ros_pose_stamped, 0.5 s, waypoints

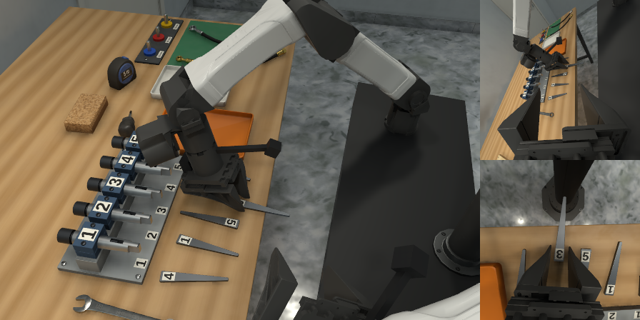R 334 -35 14, -28 1 -96, 1 100 1, 32. L 194 194 209, 48 -76 -44, -84 -24 -49, 75. Camera 195 478 662, 19 -68 -71, -96 -29 1
right_pose: {position: {x: 0.3336, y: -0.0351, z: 0.0135}, orientation: {x: -0.004, y: -0.990, z: -0.004, w: 0.142}}
right_gripper: {position: 0.0320}
left_pose: {position: {x: 0.1940, y: 0.1935, z: 0.2089}, orientation: {x: 0.597, y: -0.604, z: 0.516, w: 0.115}}
left_gripper: {position: 0.0750}

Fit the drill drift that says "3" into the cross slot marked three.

right_pose: {position: {x: 0.3334, y: -0.0368, z: 0.0135}, orientation: {x: -0.001, y: -0.989, z: -0.004, w: 0.145}}
right_gripper: {position: 0.0122}
left_pose: {position: {x: 0.1941, y: 0.1935, z: 0.2089}, orientation: {x: 0.597, y: -0.604, z: 0.516, w: 0.115}}
